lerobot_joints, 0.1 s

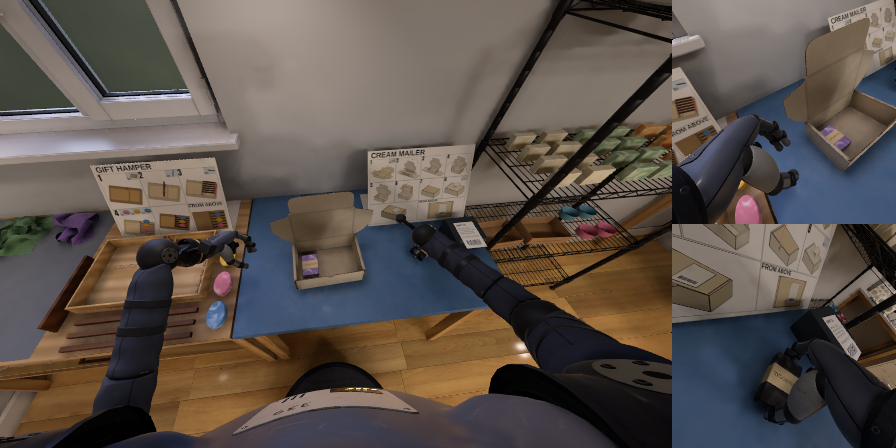R joints 24 35 -43 75 5 -72 90, 547 -377 18, 0 0 -100, 56 -83 0, 76, tips 15 3 125, 23 94 126, 6 94 125, -10 40 62, -21 40 55. L joints 1 24 3 112 49 -75 6, 473 221 179, -8 -42 -91, -98 19 0, 36, tips 15 -21 124, 23 -72 125, 6 -72 125, -10 -40 66, -21 -39 59. Torso joints 810. Base. Head -5 52. Camera 125 -6 754, 61 -5 -79, -9 -100 0
{"right_j1.pos": 24.4, "right_j2.pos": 35.2, "right_j3.pos": -42.6, "right_j4.pos": 74.8, "right_j5.pos": 5.2, "right_j6.pos": -72.0, "right_j7.pos": 90.1, "right_grip.pos": 80, "right_thumb_x.pos": 15.3, "right_thumb_y.pos": 2.8, "right_thumb_z.pos": 124.7, "right_index_x.pos": 23.4, "right_index_y.pos": 94.2, "right_index_z.pos": 125.7, "right_middle_x.pos": 6.4, "right_middle_y.pos": 94.1, "right_middle_z.pos": 125.1, "right_ring_x.pos": -9.7, "right_ring_y.pos": 40.1, "right_ring_z.pos": 61.7, "right_little_x.pos": -20.7, "right_little_y.pos": 39.8, "right_little_z.pos": 55.3, "left_j1.pos": 1.0, "left_j2.pos": 23.6, "left_j3.pos": 3.4, "left_j4.pos": 111.8, "left_j5.pos": 49.1, "left_j6.pos": -75.0, "left_j7.pos": 5.6, "left_grip.pos": 38, "left_thumb_x.pos": 15.2, "left_thumb_y.pos": -20.9, "left_thumb_z.pos": 124.2, "left_index_x.pos": 23.3, "left_index_y.pos": -72.0, "left_index_z.pos": 124.8, "left_middle_x.pos": 6.0, "left_middle_y.pos": -72.2, "left_middle_z.pos": 125.0, "left_ring_x.pos": -9.7, "left_ring_y.pos": -40.4, "left_ring_z.pos": 66.2, "left_little_x.pos": -21.3, "left_little_y.pos": -39.0, "left_little_z.pos": 59.5, "t1.pos": 809.8, "forward.pos": 0.0, "left.pos": 0.0, "turn_left.pos": 0.0, "pan.pos": -5.0, "tilt.pos": 52.1}

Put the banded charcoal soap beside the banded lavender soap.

{"right_j1.pos": 25.2, "right_j2.pos": 38.3, "right_j3.pos": -42.4, "right_j4.pos": 82.0, "right_j5.pos": 7.8, "right_j6.pos": -77.6, "right_j7.pos": 89.5, "right_grip.pos": 64, "right_thumb_x.pos": 16.8, "right_thumb_y.pos": 30.0, "right_thumb_z.pos": 122.7, "right_index_x.pos": 22.5, "right_index_y.pos": 81.3, "right_index_z.pos": 126.7, "right_middle_x.pos": 6.3, "right_middle_y.pos": 80.2, "right_middle_z.pos": 124.0, "right_ring_x.pos": -9.7, "right_ring_y.pos": 40.1, "right_ring_z.pos": 58.7, "right_little_x.pos": -20.7, "right_little_y.pos": 39.8, "right_little_z.pos": 53.3, "left_j1.pos": 0.9, "left_j2.pos": 23.7, "left_j3.pos": 3.5, "left_j4.pos": 112.1, "left_j5.pos": 49.2, "left_j6.pos": -75.1, "left_j7.pos": 5.6, "left_grip.pos": 38, "left_thumb_x.pos": 15.4, "left_thumb_y.pos": -20.7, "left_thumb_z.pos": 124.2, "left_index_x.pos": 23.2, "left_index_y.pos": -71.5, "left_index_z.pos": 125.1, "left_middle_x.pos": 6.0, "left_middle_y.pos": -72.4, "left_middle_z.pos": 125.1, "left_ring_x.pos": -9.8, "left_ring_y.pos": -40.5, "left_ring_z.pos": 66.0, "left_little_x.pos": -21.0, "left_little_y.pos": -38.9, "left_little_z.pos": 59.8, "t1.pos": 809.0, "forward.pos": 0.1, "left.pos": 0.0, "turn_left.pos": 0.0, "pan.pos": -5.0, "tilt.pos": 52.1}
